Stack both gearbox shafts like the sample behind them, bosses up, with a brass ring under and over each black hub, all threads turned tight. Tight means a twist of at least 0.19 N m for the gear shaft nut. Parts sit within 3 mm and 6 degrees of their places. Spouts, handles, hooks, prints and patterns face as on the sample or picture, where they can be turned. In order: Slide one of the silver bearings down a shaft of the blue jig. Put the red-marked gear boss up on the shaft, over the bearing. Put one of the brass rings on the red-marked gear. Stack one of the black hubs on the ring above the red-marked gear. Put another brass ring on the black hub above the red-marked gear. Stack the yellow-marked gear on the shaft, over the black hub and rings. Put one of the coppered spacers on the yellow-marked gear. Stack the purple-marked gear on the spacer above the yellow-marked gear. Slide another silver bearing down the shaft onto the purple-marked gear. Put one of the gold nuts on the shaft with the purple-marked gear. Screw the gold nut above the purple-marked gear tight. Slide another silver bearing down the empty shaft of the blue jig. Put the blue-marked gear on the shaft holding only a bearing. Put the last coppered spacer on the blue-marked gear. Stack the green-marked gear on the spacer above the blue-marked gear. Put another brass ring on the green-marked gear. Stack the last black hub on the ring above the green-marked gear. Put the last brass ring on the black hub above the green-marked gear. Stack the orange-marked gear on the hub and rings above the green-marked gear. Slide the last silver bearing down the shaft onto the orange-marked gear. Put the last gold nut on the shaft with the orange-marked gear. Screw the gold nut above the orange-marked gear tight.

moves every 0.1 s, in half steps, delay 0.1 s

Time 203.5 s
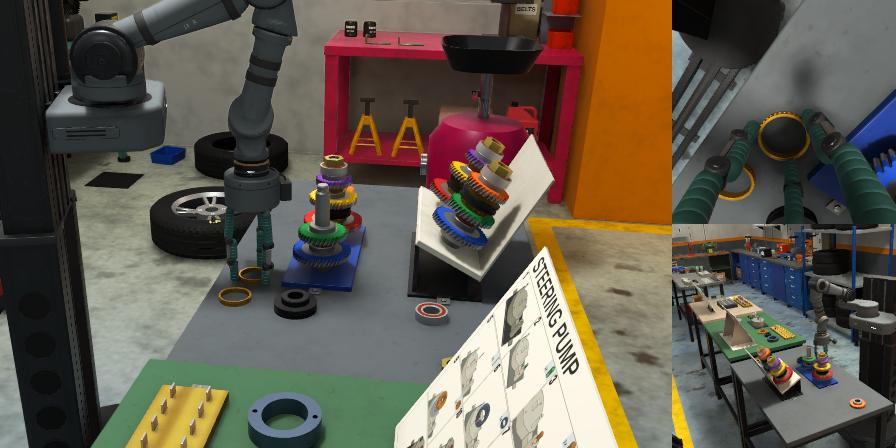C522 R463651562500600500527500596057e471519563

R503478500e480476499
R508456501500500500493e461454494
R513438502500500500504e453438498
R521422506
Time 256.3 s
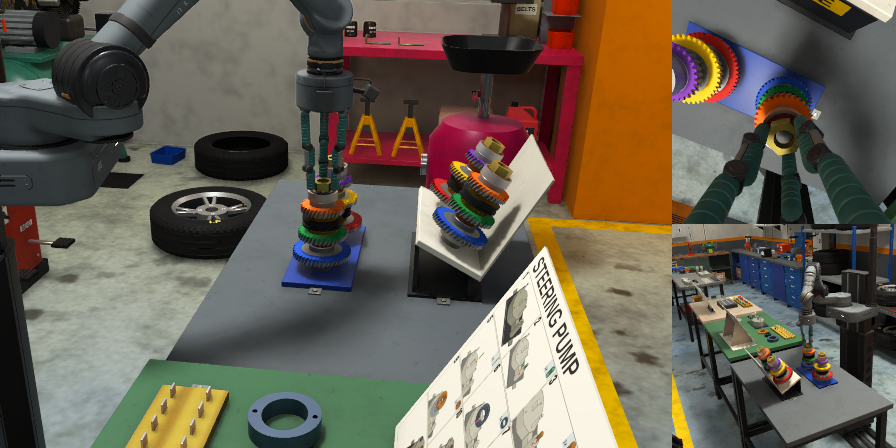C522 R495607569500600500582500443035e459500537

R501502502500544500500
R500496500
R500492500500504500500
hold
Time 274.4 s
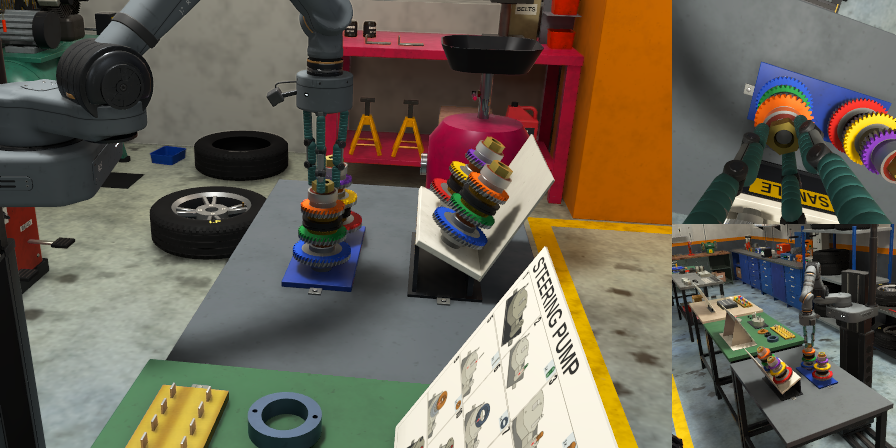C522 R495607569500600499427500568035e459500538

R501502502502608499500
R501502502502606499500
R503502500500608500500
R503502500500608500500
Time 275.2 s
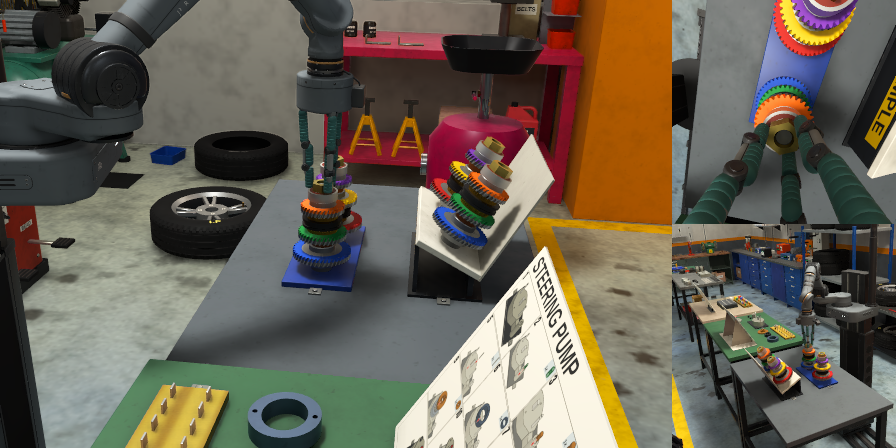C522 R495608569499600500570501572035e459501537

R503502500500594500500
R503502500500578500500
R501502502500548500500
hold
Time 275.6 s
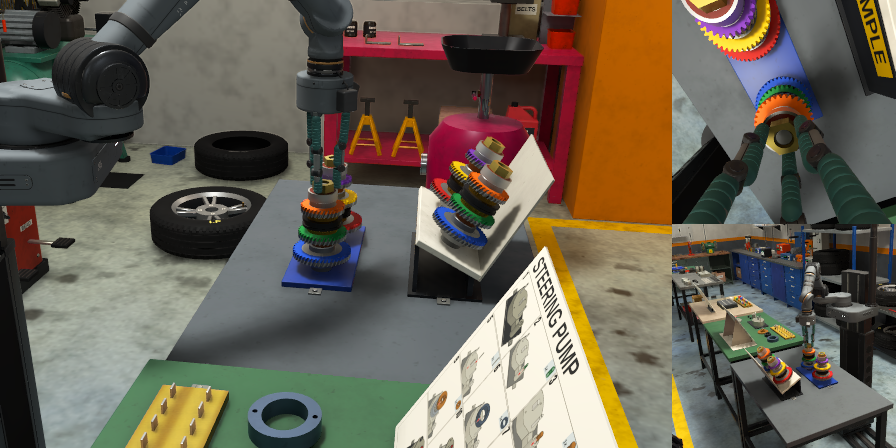C522 R495608569500600500599500511035e459500537

hold
hold
R501500502500506500517
hold
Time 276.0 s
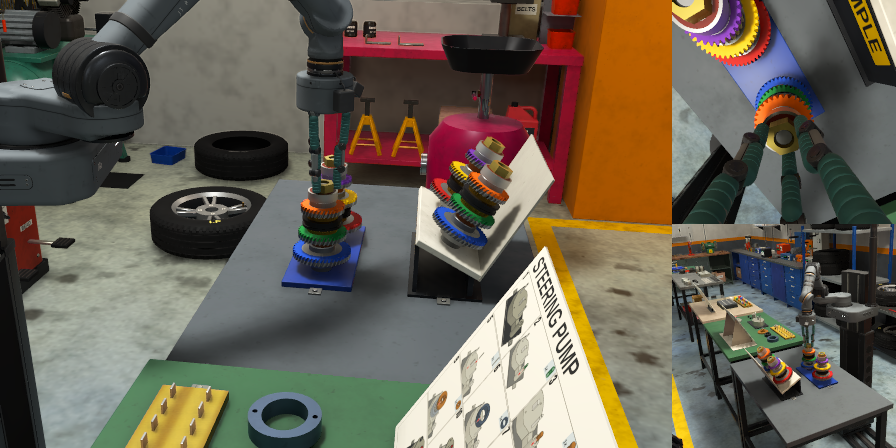C522 R495608569500600500600500506035e459500537

R501498502
R500496500500502500530
R499486498
R499476498
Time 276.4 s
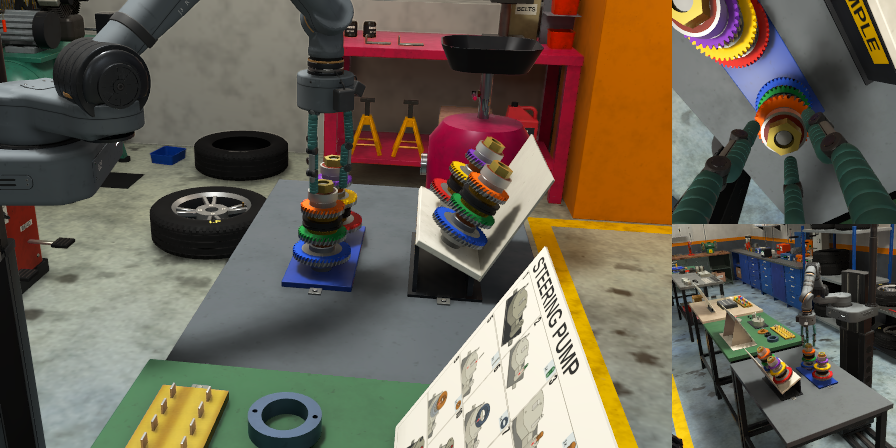C522 R495607569500600500600500504061e459500537

R496458498
R492444497
R475442490
R456450483
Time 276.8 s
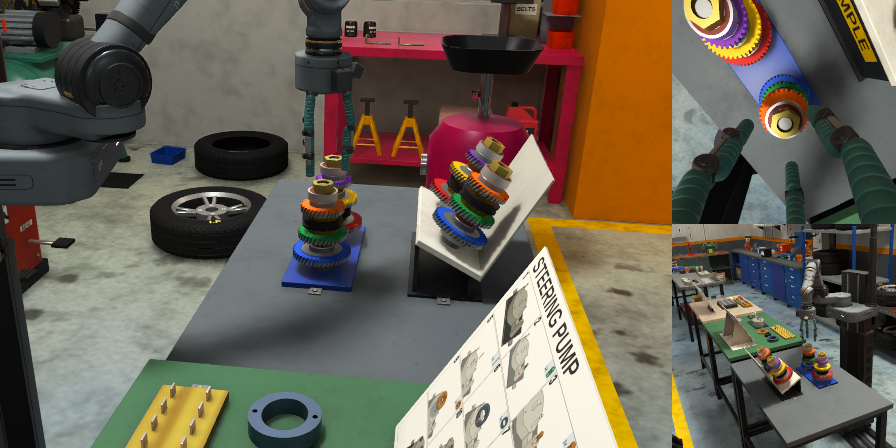C522 R494597568500600500600500504071e456496535

R434466475e445472460
R419482470e441474459
R417490468
R430492473
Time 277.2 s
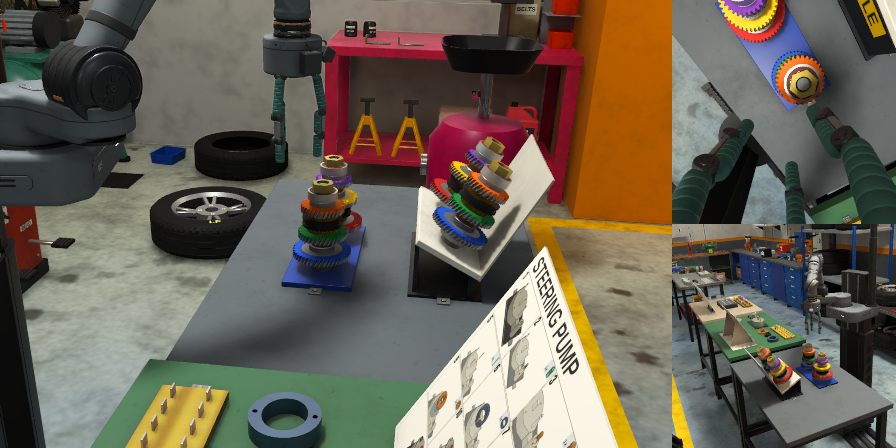C522 R479591563501600500600499504071e445489527

R450496482
R470498489
R485500495
hold
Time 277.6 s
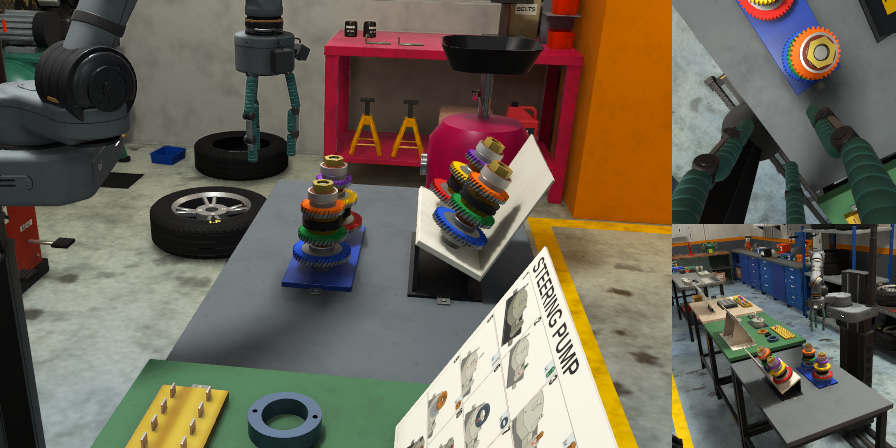C522 R470590559500600500600500504071e437485522

hold
R501500502500500500500
hold
hold
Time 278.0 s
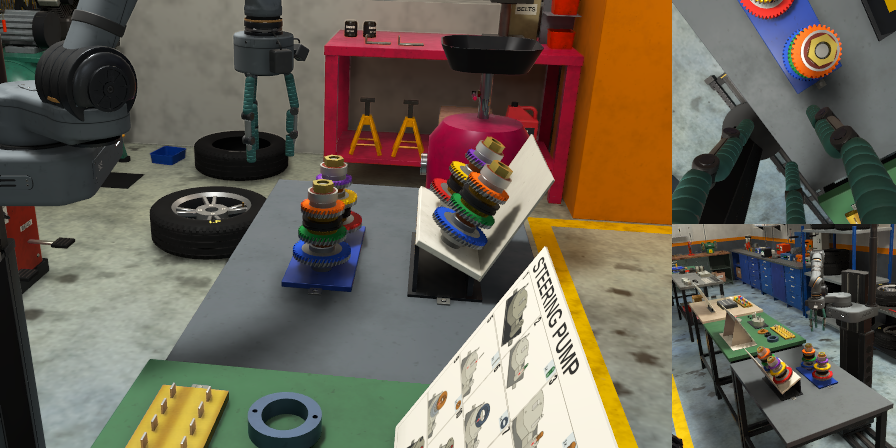C522 R470590559500600500600500504071e436485521

hold
hold
hold
hold
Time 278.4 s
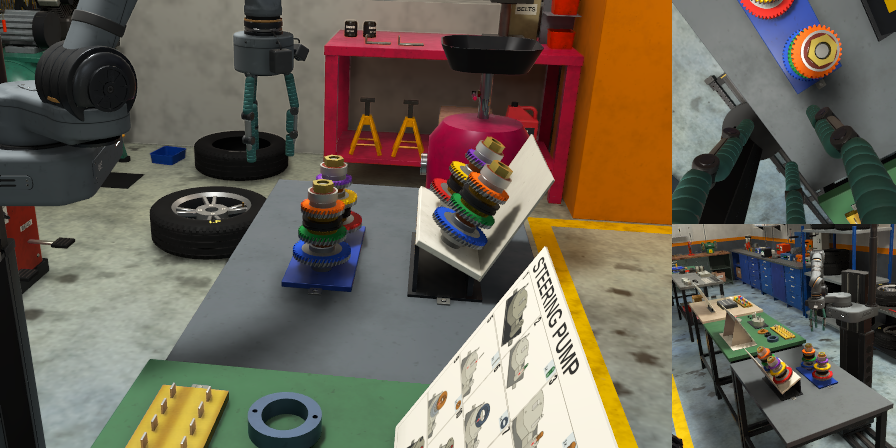C522 R470590559500600500600500504071e436485521

hold
hold
hold
hold
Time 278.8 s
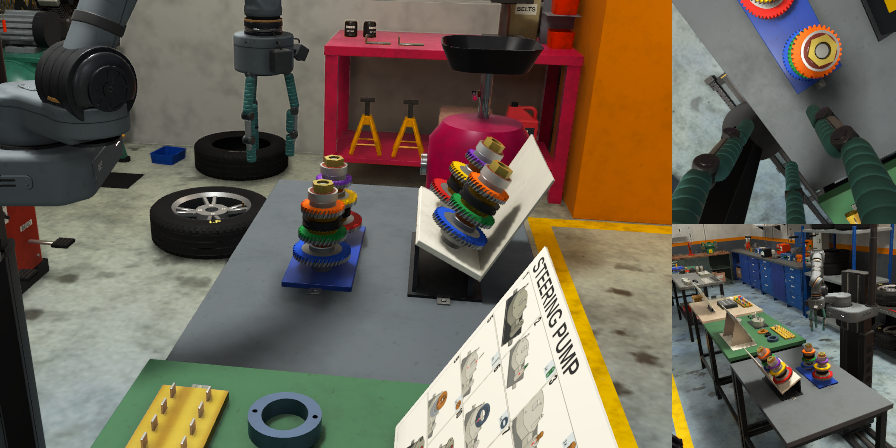C522 R470590559500600500600500504071e436485521

done
